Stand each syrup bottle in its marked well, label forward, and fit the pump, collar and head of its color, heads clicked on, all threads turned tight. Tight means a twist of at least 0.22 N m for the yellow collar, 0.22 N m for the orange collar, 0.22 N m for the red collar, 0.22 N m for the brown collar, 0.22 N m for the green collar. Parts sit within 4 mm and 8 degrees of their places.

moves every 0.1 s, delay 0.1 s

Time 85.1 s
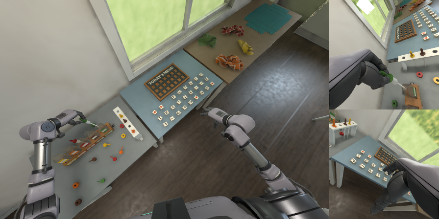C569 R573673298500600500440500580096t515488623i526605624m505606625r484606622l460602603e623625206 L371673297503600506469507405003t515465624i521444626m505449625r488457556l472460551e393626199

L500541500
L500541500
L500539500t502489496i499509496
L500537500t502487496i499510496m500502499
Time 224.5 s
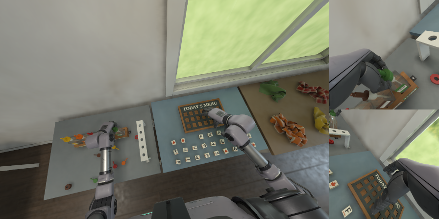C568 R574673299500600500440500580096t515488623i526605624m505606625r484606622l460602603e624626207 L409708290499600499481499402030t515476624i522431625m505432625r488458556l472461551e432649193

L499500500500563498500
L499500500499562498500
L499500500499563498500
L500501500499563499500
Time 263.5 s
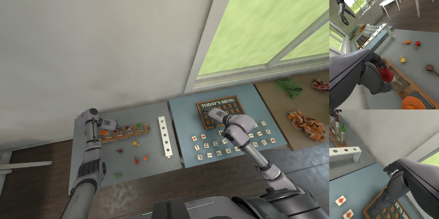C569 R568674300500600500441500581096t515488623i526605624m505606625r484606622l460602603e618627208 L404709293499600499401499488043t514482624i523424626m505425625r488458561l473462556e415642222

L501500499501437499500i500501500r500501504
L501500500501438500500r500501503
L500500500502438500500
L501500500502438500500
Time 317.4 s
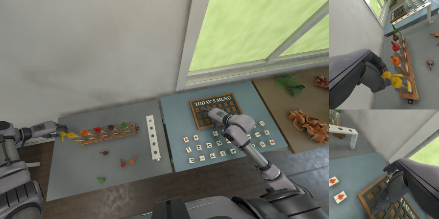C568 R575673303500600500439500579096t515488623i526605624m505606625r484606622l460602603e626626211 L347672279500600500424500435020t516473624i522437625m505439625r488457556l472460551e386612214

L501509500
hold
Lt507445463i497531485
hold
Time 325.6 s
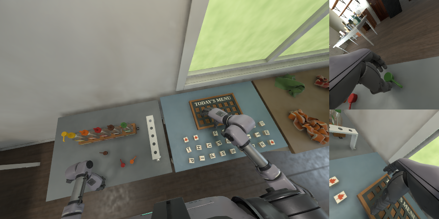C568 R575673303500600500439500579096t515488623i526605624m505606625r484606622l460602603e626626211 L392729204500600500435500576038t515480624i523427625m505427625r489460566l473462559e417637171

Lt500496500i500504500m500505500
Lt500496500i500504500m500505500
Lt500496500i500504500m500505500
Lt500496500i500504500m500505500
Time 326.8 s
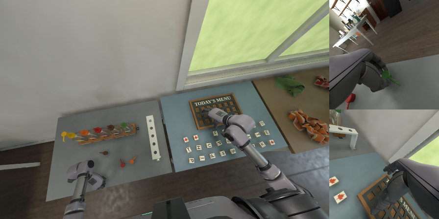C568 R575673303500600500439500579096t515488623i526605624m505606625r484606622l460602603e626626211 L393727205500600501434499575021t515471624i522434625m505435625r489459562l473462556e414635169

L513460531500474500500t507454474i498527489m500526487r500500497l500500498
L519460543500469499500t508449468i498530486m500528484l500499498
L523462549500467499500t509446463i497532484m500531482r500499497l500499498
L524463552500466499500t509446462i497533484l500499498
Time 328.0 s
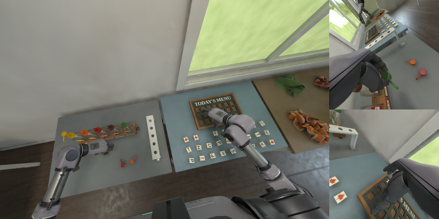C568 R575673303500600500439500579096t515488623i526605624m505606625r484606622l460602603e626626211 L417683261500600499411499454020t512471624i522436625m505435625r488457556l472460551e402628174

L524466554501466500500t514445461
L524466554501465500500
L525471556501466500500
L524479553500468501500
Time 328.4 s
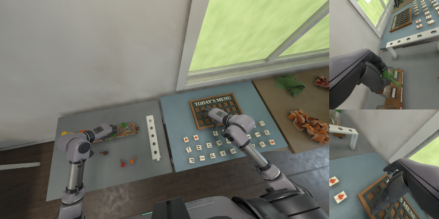C568 R575673303500600500439500579096t515488623i526605624m505606625r484606622l460602603e626626211 L426669283500600500442500418020t516471624i522435625m505437625r488457556l472460551e427646192

L519492538500476501500
L510504520500485501500
L502508506t508445461i497533483m500529482
hold
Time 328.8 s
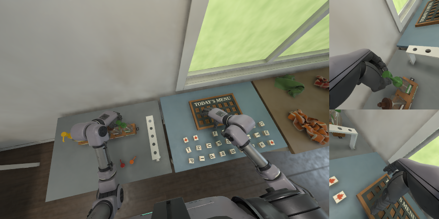C568 R575673303500600500439500579096t515488623i526605624m505606625r484606622l460602603e626626211 L432667296500600500469500405020t518471624i522435625m505437625r488457556l472460551e448651205

L500500501500500500500
hold
hold
L500504500500505500500
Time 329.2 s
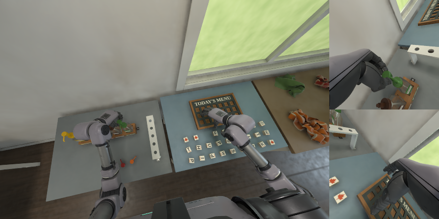C568 R575673303500600500439500579096t515488623i526605624m505606625r484606622l460602603e626626211 L432667297500600500470500405020t518471624i522435625m505437625r488457556l472460551e448651206

L500508501500510500500
L500509501500510500500
L500509501500507500500t507445462
L500507500
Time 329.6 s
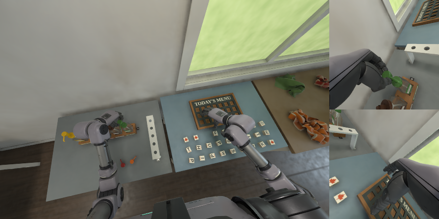C568 R575673303500600500439500579096t515488623i526605624m505606625r484606622l460602603e626626211 L432670297500600500459500409020t518471624i522435625m505437625r488457556l472460551e445650205

L500507500
L500507500
L500508500
L501508499
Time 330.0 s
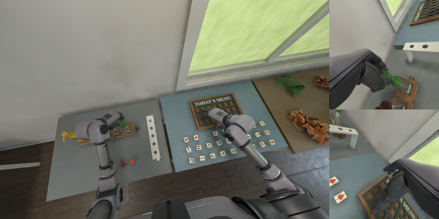C568 R575673303500600500439500579096t515488623i526605624m505606625r484606622l460602603e626626211 L432672298500600500458500409020t515471624i522436625m505437625r488457556l472460551e445650205

L501508498i497531485
hold
hold
L501504498
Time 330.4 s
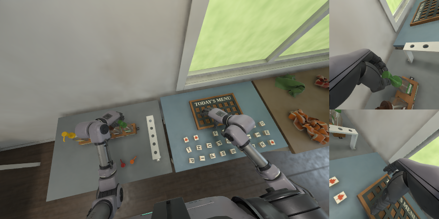C568 R575673303500600500439500579096t515488623i526605624m505606625r484606622l460602603e626626211 L432672298500600500458500409020t515472624i522436625m505437625r488457556l472460551e445650205

L501501498
L501495499
L500489499
L500487500
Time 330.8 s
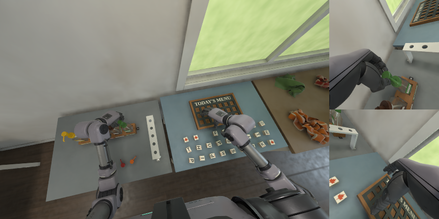C568 R575673303500600500439500579096t515488623i526605624m505606625r484606622l460602603e626626211 L432670297500600500458500409020t515472624i522436625m505437625r488457556l472460551e445650206

L500491500
hold
L500498500
hold
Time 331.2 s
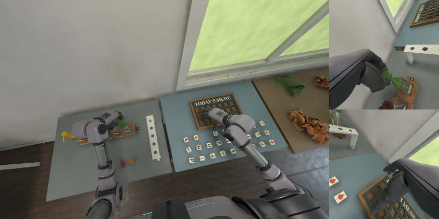C568 R575673303500600500439500579096t515488623i526605624m505606625r484606622l460602603e626626211 L432668297500600500458500409020t515472624i522436625m505437625r488457556l472460551e444650206

hold
L500505501500497500500
L500509501500494500500
L501510500500494500500
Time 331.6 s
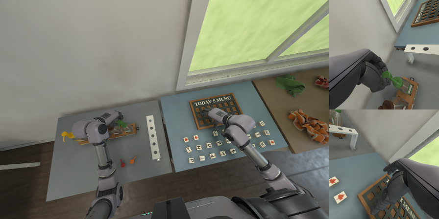C568 R575673303500600500439500579096t515488623i526605624m505606625r484606622l460602603e626626211 L432669298500600500462500408020t515472624i522436625m505437625r488457556l472460551e446650206

L501508500
L500507501
L500506500
L500507500500499500500
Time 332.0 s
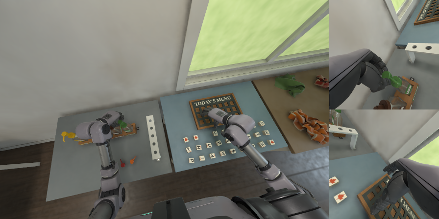C568 R575673303500600500439500579096t515488623i526605624m505606625r484606622l460602603e626626211 L432672298500600500464500407020t515472624i522436625m505437625r488457556l472460551e447651205

L500509499
hold
hold
hold
L501505498
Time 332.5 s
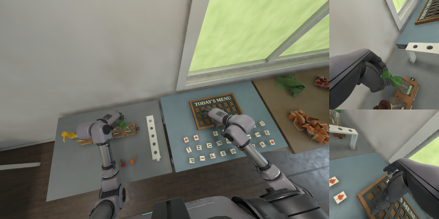C568 R575673303500600500439500579096t515488623i526605624m505606625r484606622l460602603e626626211 L432672298500600500465500406020t515472624i522436625m505437625r488457556l472460551e448651205

L501501498
L500495499
L500490500
L500488500
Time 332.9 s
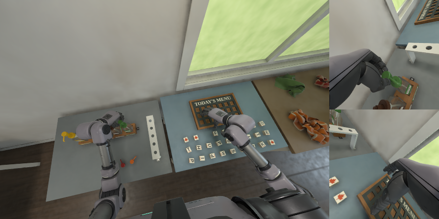C568 R575673303500600500439500579096t515488623i526605624m505606625r484606622l460602603e626626211 L432671297500600500465500406020t515472624i522436625m505437625r488457556l472460551e447651206

L500491500
hold
hold
L500500500
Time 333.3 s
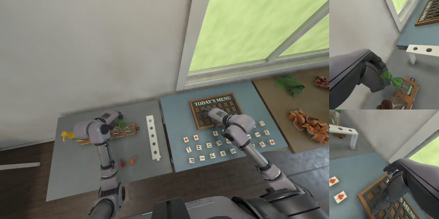C568 R575673303500600500439500579096t515488623i526605624m505606625r484606622l460602603e626626211 L432668298500600500465500406020t515472624i522436625m505437625r488457556l472460551e447650206

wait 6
L501504500
L501508500
L501510500
L500508500
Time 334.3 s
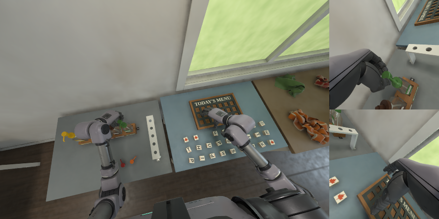C568 R575673303500600500439500579096t515488623i526605624m505606625r484606622l460602603e626626211 L433671297500600500465500406020t515472624i522436625m505437625r488457556l472460551e448651206

L500506501
L500505500
L500507500
L500509500
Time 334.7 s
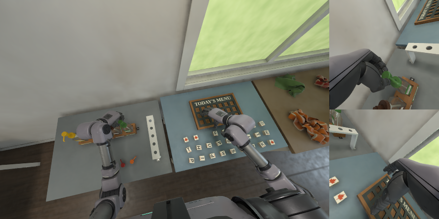C568 R575673303500600500439500579096t515488623i526605624m505606625r484606622l460602603e626626211 L433672298500600500465500406020t515472624i522436625m505437625r488457556l472460551e448651205

L500509499
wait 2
L501506498
L501502498
L501496498
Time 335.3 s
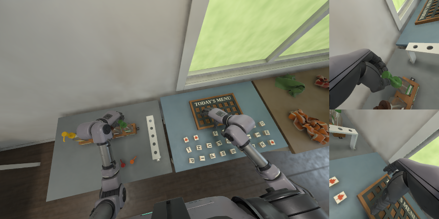C568 R575673303500600500439500579096t515488623i526605624m505606625r484606622l460602603e626626211 L433672298500600500465500406020t515472624i522436625m505437625r488457556l472460551e448651205

L500490499
L499488500
L499491501
L500496500
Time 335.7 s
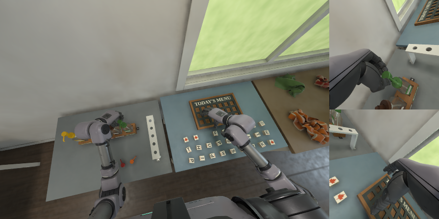C568 R575673303500600500439500579096t515488623i526605624m505606625r484606622l460602603e626626211 L432669298500600500465500406020t515472624i522436625m505437625r488457556l472460551e447650206

hold
hold
L500504500
L500508500
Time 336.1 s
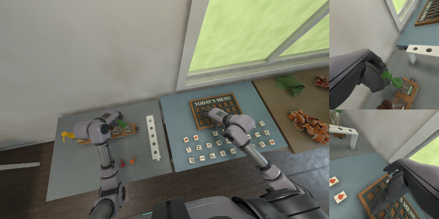C568 R575673303500600500439500579096t515488623i526605624m505606625r484606622l460602603e626626211 L433668298500600500465500406020t515472624i522436625m505437625r488457556l472460551e447650206

L500509499
L500507500
L500506500
L500506500
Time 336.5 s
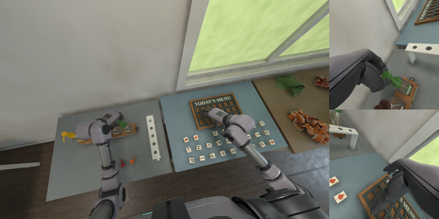C568 R575673303500600500439500579096t515488623i526605624m505606625r484606622l460602603e626626211 L433672298500600500465500406020t515472624i522436625m505437625r488457556l472460551e448651205

L500507500
L500509500
hold
L501509498
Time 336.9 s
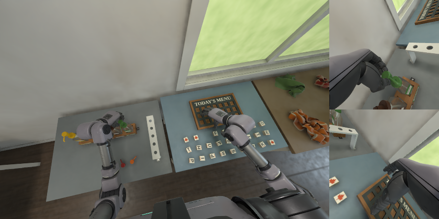C568 R575673303500600500439500579096t515488623i526605624m505606625r484606622l460602603e626626211 L432672298500600500465500406020t515472624i522436625m505437625r488457556l472460551e448651205

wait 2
L501506498
L501502498
L500496498
L500490499
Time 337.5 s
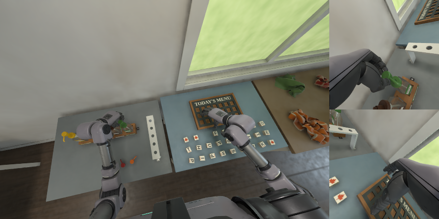C568 R575673303500600500439500579096t515488623i526605624m505606625r484606622l460602603e626626211 L433672297500600500465500406020t515472624i522436625m505437625r488457556l472460551e448651205

L500488500
L500491501
L500496500
L500498500
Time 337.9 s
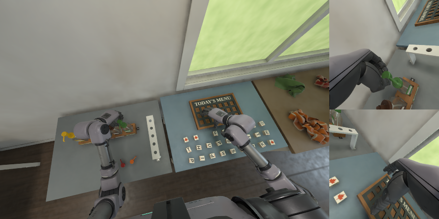C568 R575673303500600500439500579096t515488623i526605624m505606625r484606622l460602603e626626211 L433668298500600500465500406020t515472624i522436625m505437625r488457556l472460551e447650206

hold
hold
L500505500
L500509501
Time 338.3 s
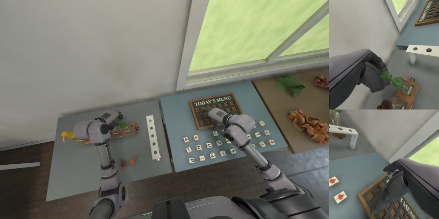C568 R575673303500600500439500579096t515488623i526605624m505606625r484606622l460602603e626626211 L433668298500600500465500406020t515472624i522436625m505437625r488457556l472460551e447650206

L500510500
L500507500
L499506500
L500506500
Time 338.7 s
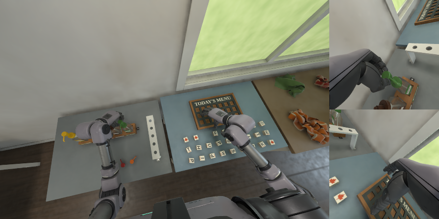C568 R575673303500600500439500579096t515488623i526605624m505606625r484606622l460602603e626626211 L432672298500600500465500406020t515472624i522436625m505437625r488457556l472460551e448651205

L500507500
L500509500
L500510499
hold
